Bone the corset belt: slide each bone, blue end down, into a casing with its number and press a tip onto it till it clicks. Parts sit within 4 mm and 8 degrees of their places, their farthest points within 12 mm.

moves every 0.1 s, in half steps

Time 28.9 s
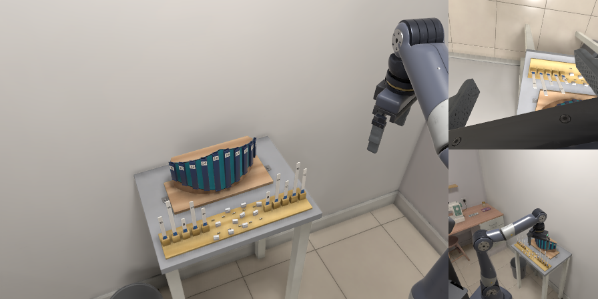C544 R582650412500600500431500428110e588610330

hold
R500496500
R500486500e500488500
R500474500e500472500
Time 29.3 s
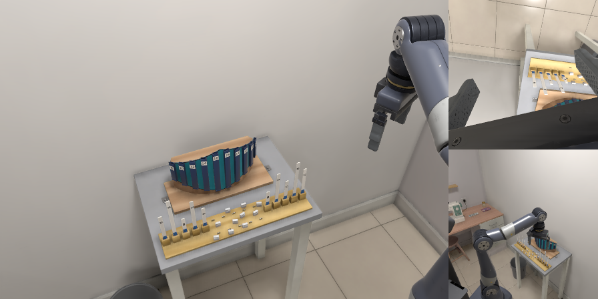C544 R582649412500600500431500428110e588609330

R500464500e500460500
R500454500e500458500
R500448500e499458502
R500450500e499460502
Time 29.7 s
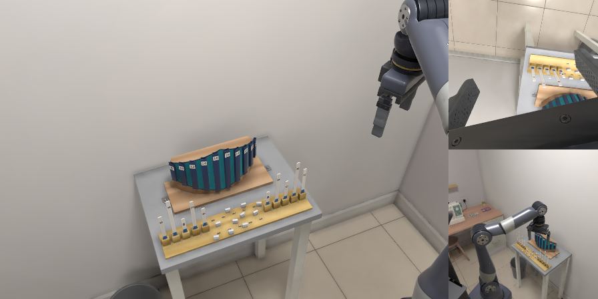C544 R582638412500600500431500428110e588600330

R500458500e500460500
R500462500e500460500
R500460500e500460500
R500458500e500460500
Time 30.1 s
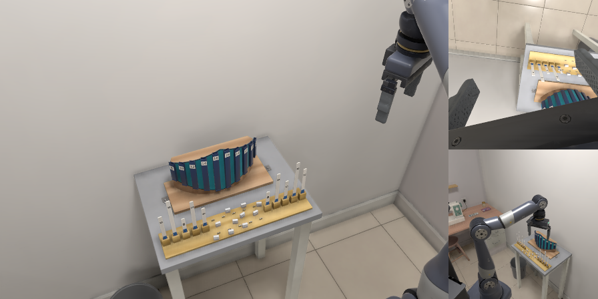C544 R582629412500600500431500428110e588592331

R501462498e501460498
R501462498e501458498
R502460501e500460500
R502456501e499458502
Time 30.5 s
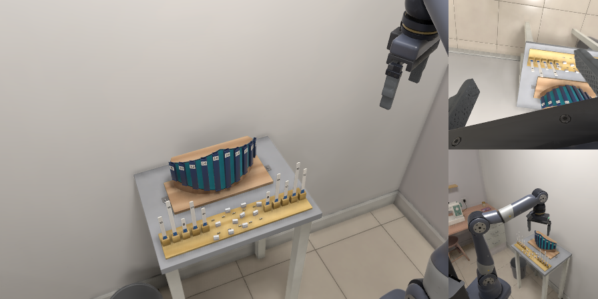C544 R582620412500600500431500428110e588583330

R500460500e500458500
R500460500e500458500
R500462500e500458500
R500468500e499458497
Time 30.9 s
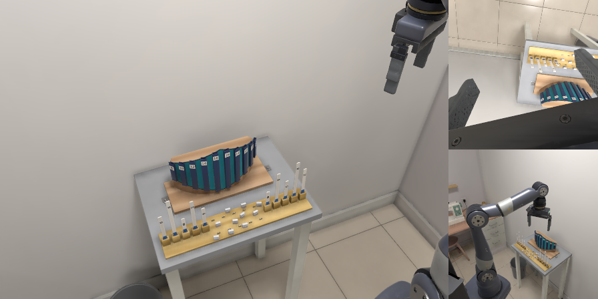C544 R582612412500600500431500428110e588574330

R500480500e499470497
hold
hold
hold
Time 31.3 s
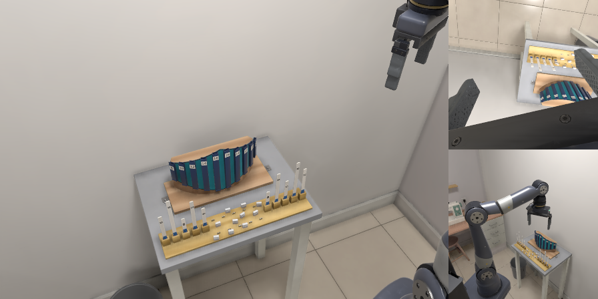C544 R582610412500600500431500428110e588570330

B504502500
B514508500
B528515500
B539521500
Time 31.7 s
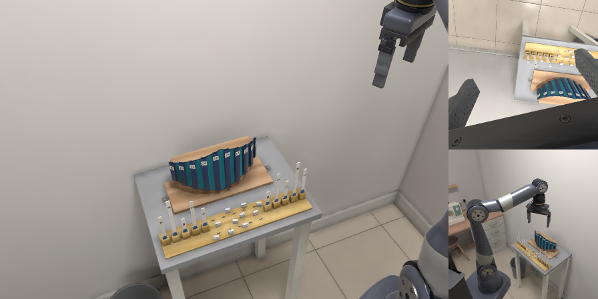C544 R574610415500600500431500428110e582570332

B547525500
B552528500
B553528500
R498500499 B549526500
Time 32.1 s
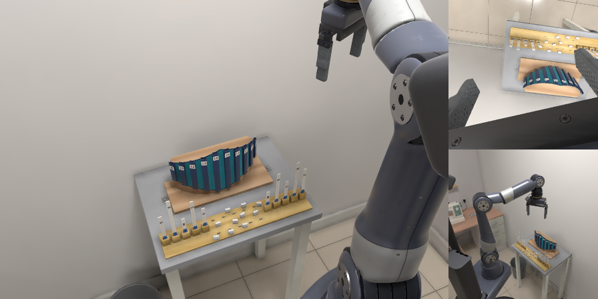C544 R549610422500600500431500428110e558570339

B542522500
B534518500
B522512500
hold
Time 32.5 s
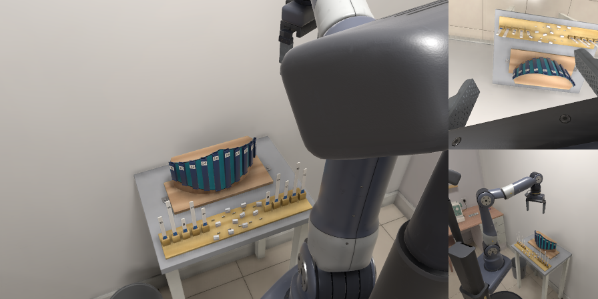C544 R535610426500600500431500428110e542570344

hold
hold
hold
hold
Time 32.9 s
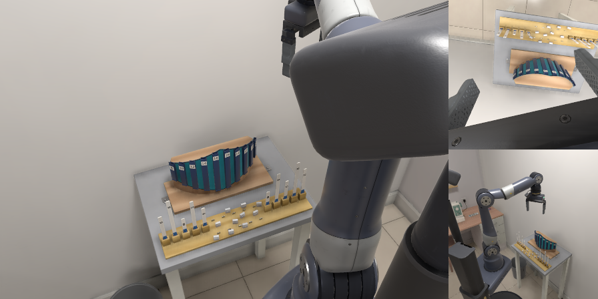C544 R536610426500600500431500428110e542570343

hold
hold
R490510493502506501500
R476524485504512502500
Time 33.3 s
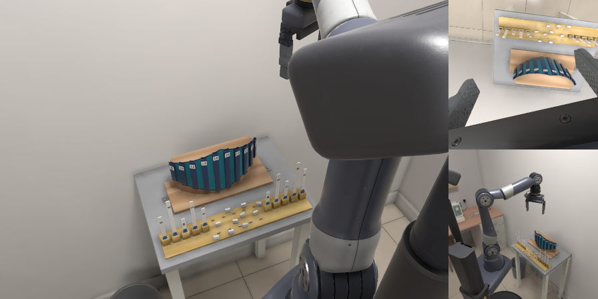C544 R534612425500600501428500430110e542570343

R459542474505514503500
R445556467505514503500
R437566460503514504500
R435568460503512504500
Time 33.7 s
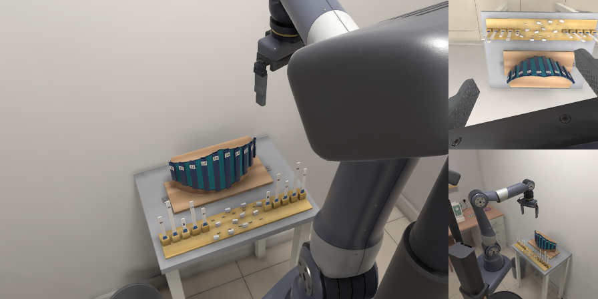C544 R522624418498600504422501438110e543570334

R434570459505512503500
R434568459505514503500
R437566460504514505500
R436566462503514504500
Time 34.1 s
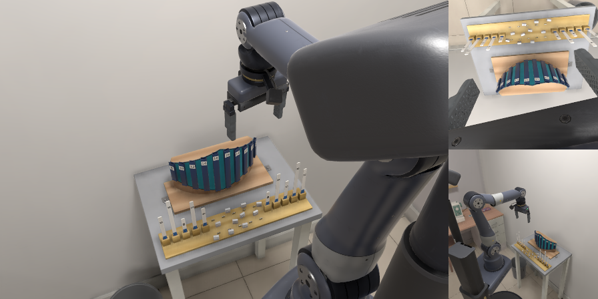C544 R508640409497600508416502446110e547570329

R436566462503512504500
R434568461504512505500
R435568460504514505500
R435566460504514505500
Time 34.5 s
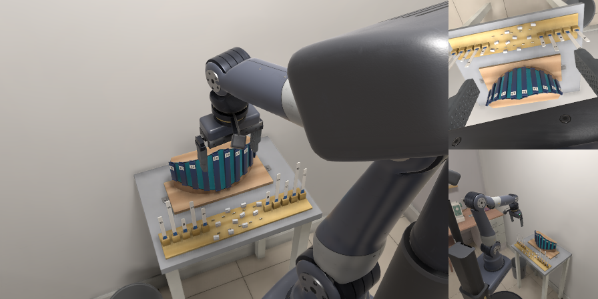C544 R494654400496599512410501455110e548570331

R442560465503512504500
R448554470503512504500
R459540479504514505500
R477524488504512505500
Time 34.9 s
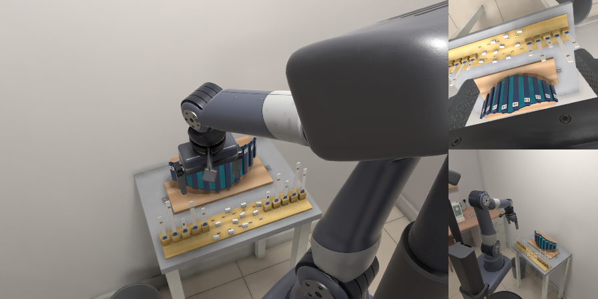C544 R483665394495599515406501465110e545570336

R492510494501508503500
R498502499
R500500500500500500500
hold
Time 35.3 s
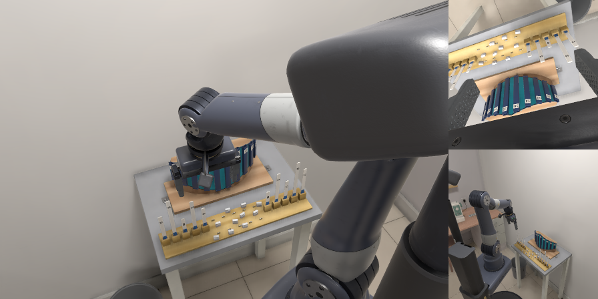C544 R483666393495599516406500467110e544570337

hold
hold
hold
R501498503
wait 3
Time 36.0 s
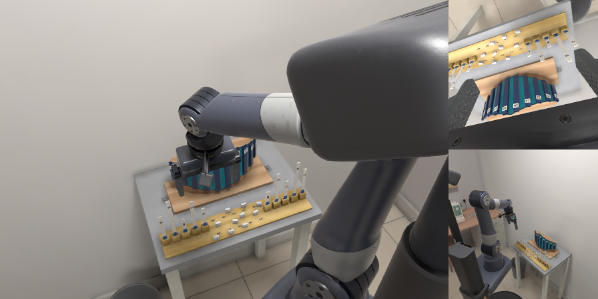C544 R483666393495599516406500467110e544570337

R491500509500500500460
R476504519500498500460
R456520533500498500460
R438534545500498500460
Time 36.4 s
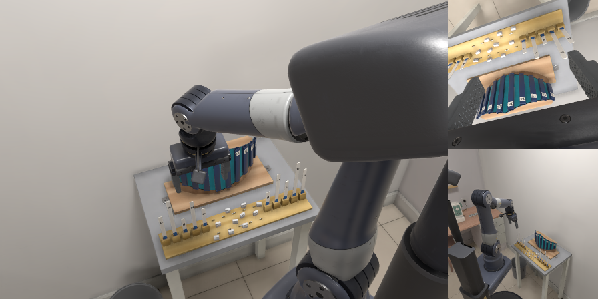C544 R477667397494599516406500466093e539570341

R431544550500500500460
R429550549502500501460
R432556548502498501460
R437560546502498501460
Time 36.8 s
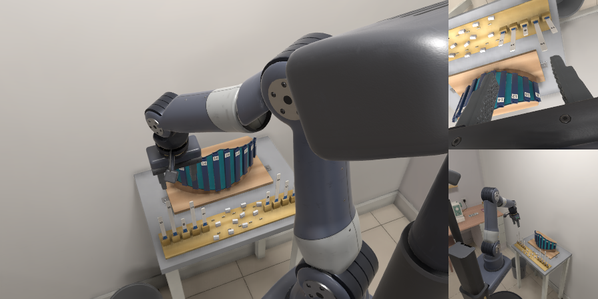C544 R462678408495599516406501465057e521574355

R445562541501498503465
R457556531
R476542519
R491530509502498501500
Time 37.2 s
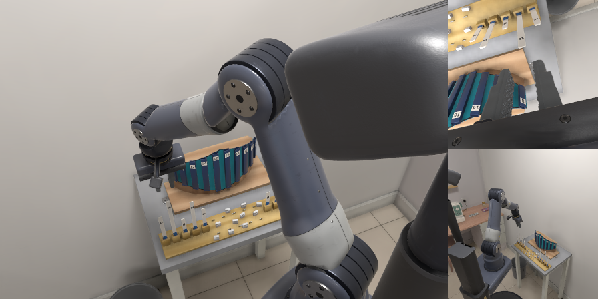C544 R452691415494599516407500464022e509580365

R499514502
hold
hold
hold
hold
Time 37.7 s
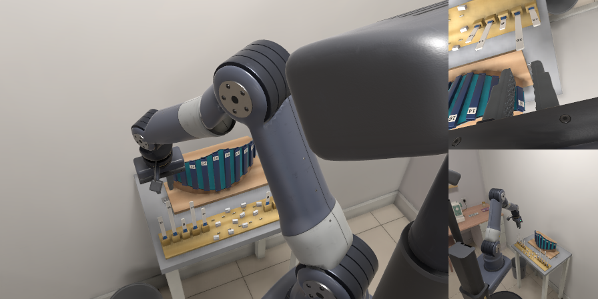C544 R452692415494598516407500464022e508581365

R503514499490500497500
R504530497481500493500
R504536497478500491500
R502534496480500492500
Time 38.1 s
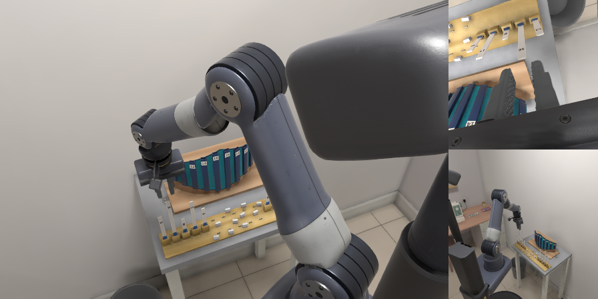C544 R452698414498600505407500464022e504585370

R503532499488500496500
R503530499
R504524497
R503516499
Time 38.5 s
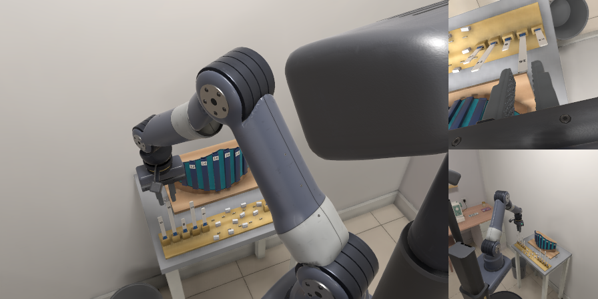C544 R452704414500600500407500464022e500588374

hold
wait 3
R501500498
hold
R504498497
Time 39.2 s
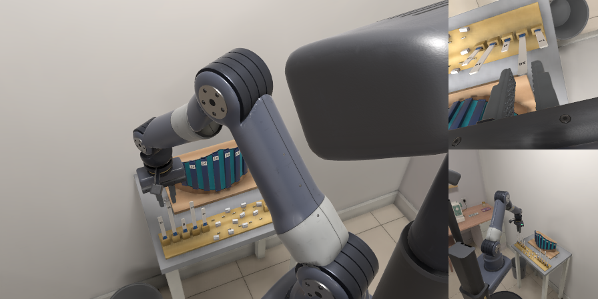C544 R452706414500600500407500464022e500589375

hold
hold
hold
R500498500500500500478
hold
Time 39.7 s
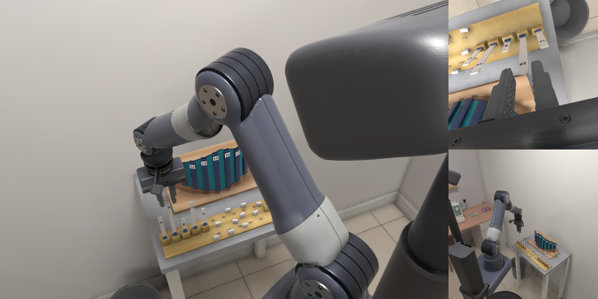C544 R453705414500600500407500464017e500588374

hold
R503500499
R503490499
R503474499
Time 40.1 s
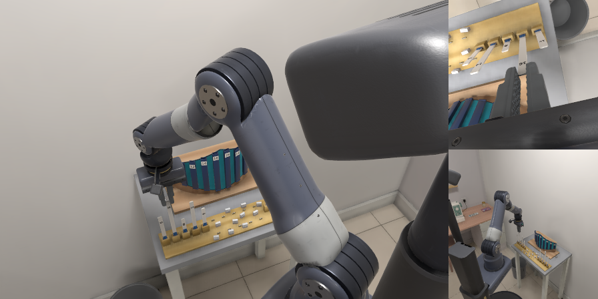C544 R452705414500600500407500464010e500588374

R502448501
R503420504
R508402506500502500500
R513396514500504500500
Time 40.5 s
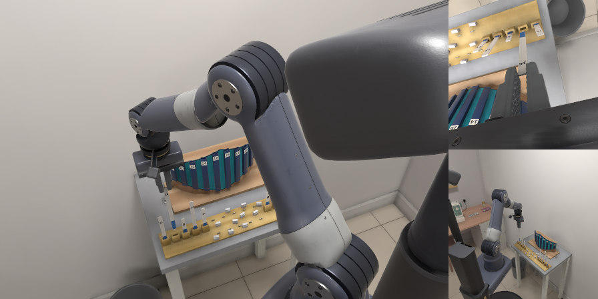C544 R453689415500600500407500464010e507583369

R521398525500504500500
R527404534500504500500
R537412546
R543424556500504500500
